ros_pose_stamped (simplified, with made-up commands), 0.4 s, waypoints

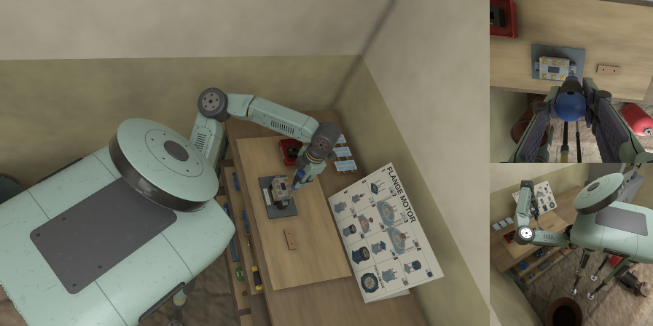R 603 -137 250, 0 0 -100, -42 -91 0, 31. Base. Camera -134 -335 1341, 48 27 -83, 71 -67 19
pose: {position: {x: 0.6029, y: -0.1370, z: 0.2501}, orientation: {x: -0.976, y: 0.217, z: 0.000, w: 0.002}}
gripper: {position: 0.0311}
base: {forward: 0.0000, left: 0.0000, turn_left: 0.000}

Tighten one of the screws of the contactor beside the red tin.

pose: {position: {x: 0.5992, y: -0.1336, z: 0.2489}, orientation: {x: -0.966, y: -0.259, z: 0.000, w: 0.001}}
gripper: {position: 0.0219}
base: {forward: 0.0000, left: -0.0001, turn_left: 0.000}
